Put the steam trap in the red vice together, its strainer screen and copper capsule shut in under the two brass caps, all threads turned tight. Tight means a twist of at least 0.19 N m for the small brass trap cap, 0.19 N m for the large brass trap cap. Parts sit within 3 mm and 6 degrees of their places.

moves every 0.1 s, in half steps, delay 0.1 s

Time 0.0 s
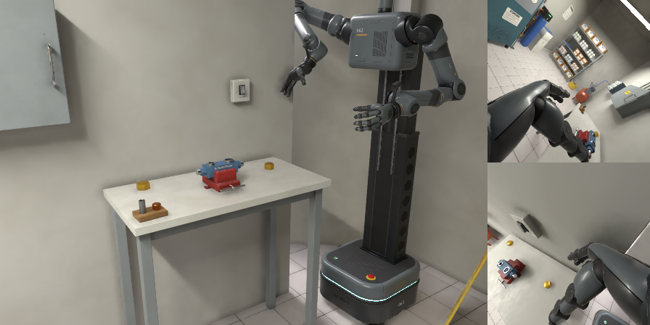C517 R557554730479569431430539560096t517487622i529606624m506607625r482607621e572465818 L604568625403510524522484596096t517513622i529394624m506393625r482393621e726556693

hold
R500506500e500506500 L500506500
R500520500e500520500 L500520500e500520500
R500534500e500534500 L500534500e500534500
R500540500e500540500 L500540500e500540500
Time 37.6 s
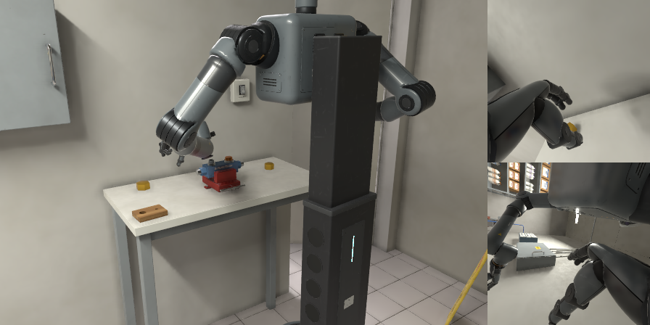C517 R535547631407511534468433433096t517487622i529606623m506607625r482607621e629545559 L422612632468588534572546448059t517491624i527415625m506416625r487460567e453557516

L408538478515496516500e495498502
L415536481512496513500e489496511
L421532483509496510500e489496517
L438528488506498507500
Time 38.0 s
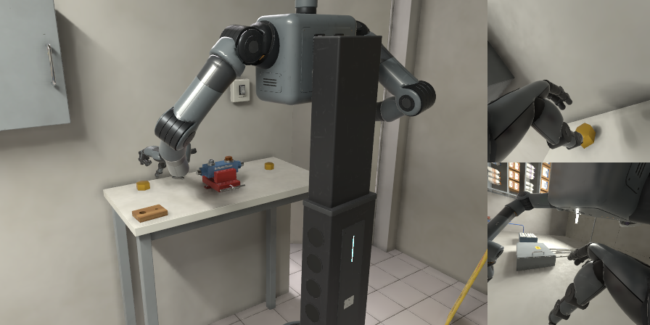C517 R535547631407511534468433433096t517487622i529606623m506607625r482607621e629545559 L403620628458581541568558455059t517491624i527415625m506416625r487460567e451557518

L457520490505498504500
L479510494
L494500500502500501500
hold
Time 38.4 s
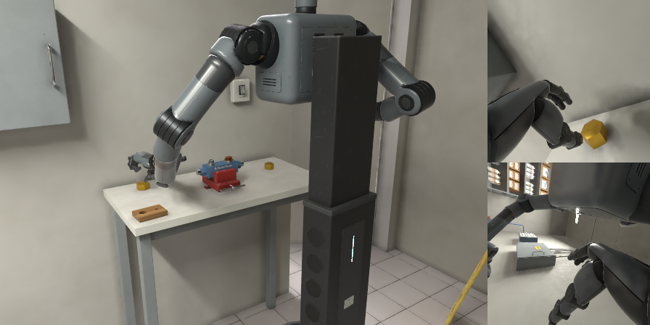C517 R535547631407511534468433433096t517487622i529606623m506607625r482607621e629545559 L396622627456579542567560457059t517491624i527415625m506416625r487460567e450556520

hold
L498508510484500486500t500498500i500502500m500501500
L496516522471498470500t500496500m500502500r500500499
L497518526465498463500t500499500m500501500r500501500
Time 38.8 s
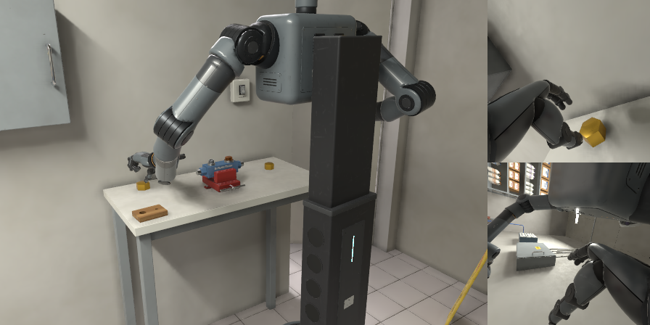C517 R535547631407511534468433433096t517487622i529606623m506607625r482607621e629545559 L396624629465588533573548451056t517490624i527417625m506416625r487460567e450557522

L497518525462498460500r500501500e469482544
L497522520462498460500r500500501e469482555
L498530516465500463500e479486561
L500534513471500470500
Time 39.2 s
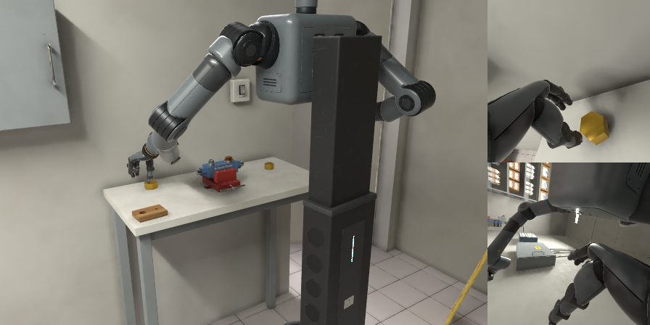C517 R535547631407511534468433433096t517487622i529606623m506607625r482607621e629545559 L396630633492599507582510444056t517490624i527417625m506417625r487460567e444554534

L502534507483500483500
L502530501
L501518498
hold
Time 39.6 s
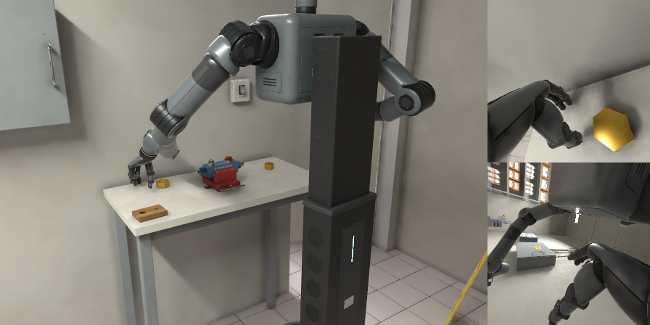C517 R535547631407511534468433433096t517487622i529606623m506607625r482607621e629545559 L397636633500600500582500443056t517490624i527417625m506417625r487460567e444554540

hold
hold
L502480501
L504460501
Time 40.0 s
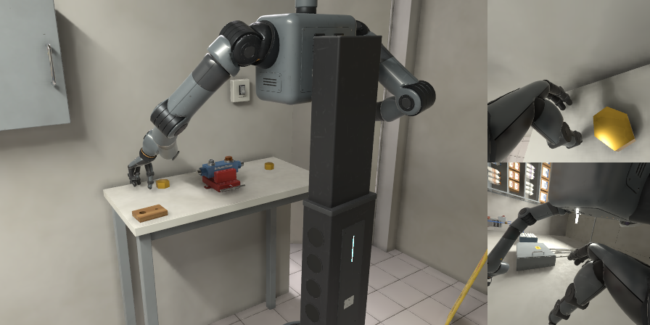C517 R535547631407511534468433433096t517487622i529606623m506607625r482607621e629545559 L396636633500600500582500443056t517490624i527417625m506417625r487460567e444554540

L516454504
L538460508500498500500
L561482514
L574506519501498498500e514516503
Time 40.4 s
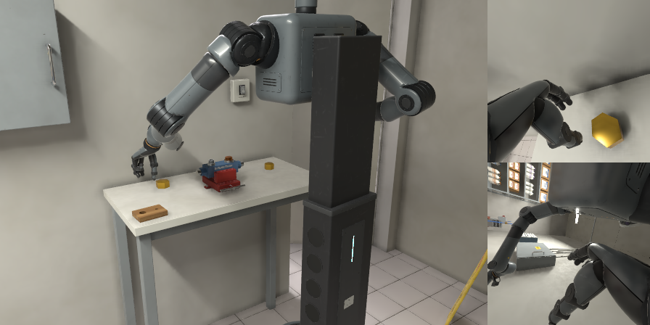C517 R535547631407511534468433433096t517487622i529606623m506607625r482607621e629545559 L402627634499600500583500444056t517490624i527417625m506417625r487460567e443552536

L565524516
L545534510
L524538505
L506536500
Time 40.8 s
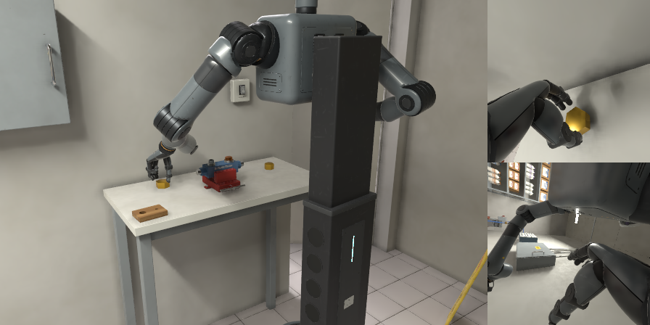C517 R536547631407511534468433433096t517487622i529606623m506607625r482607621e629545559 L415632638500600500583500445056t517490624i527417625m506417625r487460567e447556537

L500522500
L500506500
hold
hold
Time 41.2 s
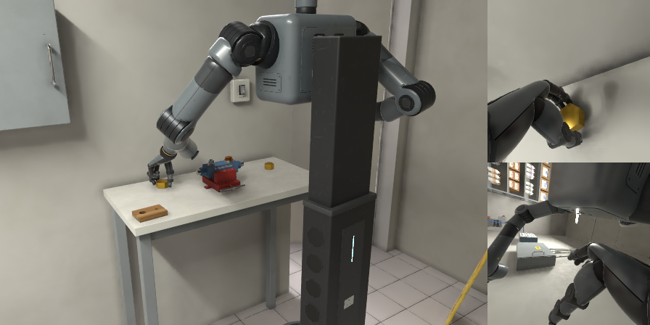C517 R536547631407511534468433433096t517487622i529606623m506607625r482607621e629545559 L415636637500600500583500445056t517490624i527417625m506417625r487460567e449558539

Lt500497500i500503500m500503500
Lt500492500i499508500m500509500
Lt500488500i499512500m500512500
L499500502t500489500i499510500m500511500
Lt501493499i500503499m500502499r500500499
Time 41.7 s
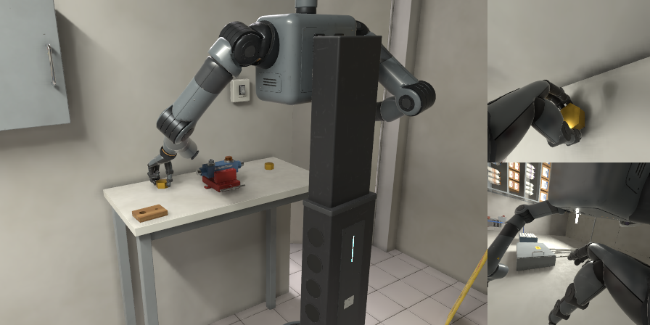C517 R535547631407511534468433433096t517487622i529606623m506607625r482607621e629545559 L415636637500600500583500445044t516484624i526423625m506424625r487460567e449558539

Lt502478496i499508498m500507497r500500497
Lt504465490i499515496m500513494
L500500500t504465489i499517496m500515494r500500497
L500496500t504463488i498521495m500518494r500500497
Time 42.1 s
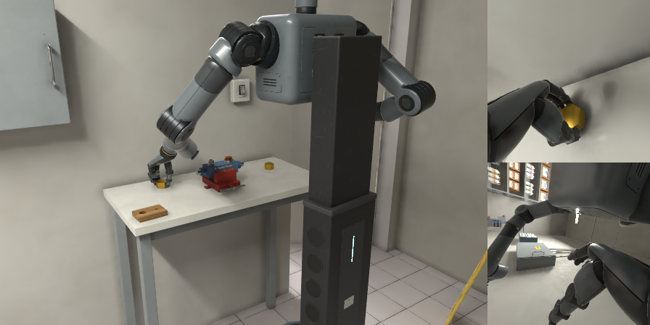C517 R535547631407511534468433433096t517487622i529606623m506607625r482607621e629545559 L415636638500600500583500445041t516482624i526424625m506425625r487460565e449558539

L502480501r500500497
L507458505t504467490i498520496m500517495r500500497
L521440512500498500500t503475494i499516497m500513497r500500497
L539430521t503473493m500514496e490492503
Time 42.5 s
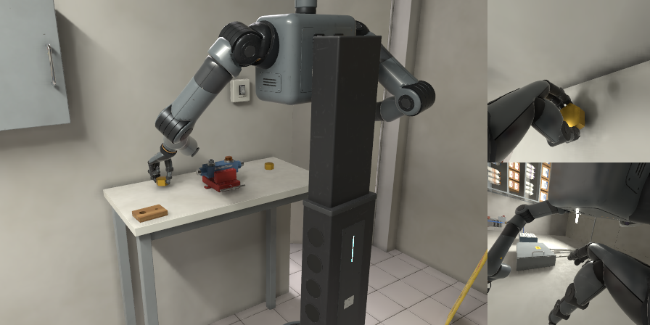C517 R535547631407511534468433433096t517487622i529606623m506607625r482607621e629545559 L415632638500600500583500445040t516481624i526424625m506425624r487460561e448557538

L559430526499496502500t504470491i499518496m500516495r500499497e496496511
L570434528499494502500t504467490i498519496m500517495
L580440526498494499500t504466489i498520495m500518494
L586444521498490499500t504465489r500499499
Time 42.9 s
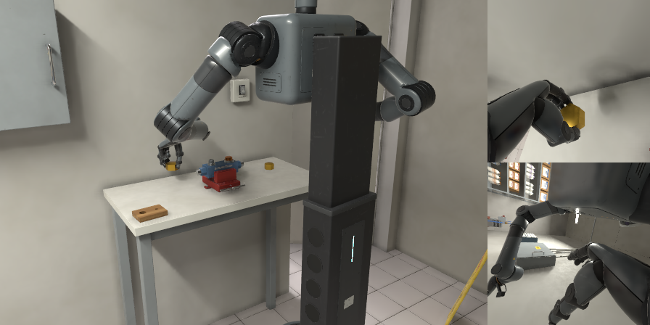C517 R535547631407511534468433433096t517487622i529606623m506607625r482607621e629545559 L429616644500600501585501448041t516482623i526424625m506425625r487459558e448558540

L593452513500486500500
L597458504500482500500r500499499e530520528
L598464496498478499500e534522530
L598468490498474499500e544526531
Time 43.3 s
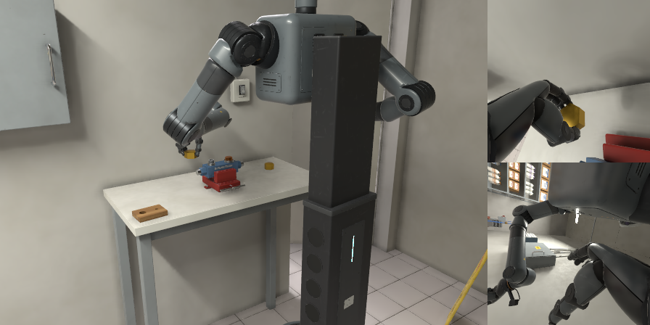C517 R535547631407511534468433433096t517487622i529606623m506607625r482607621e629545559 L450606645500600501591500458040t516482624i526424625m506425625r486458557e455562546

L601476482500470500500t504466490e553528528
L600484478500470500500
L593494475498470499500
L580504474498474499500
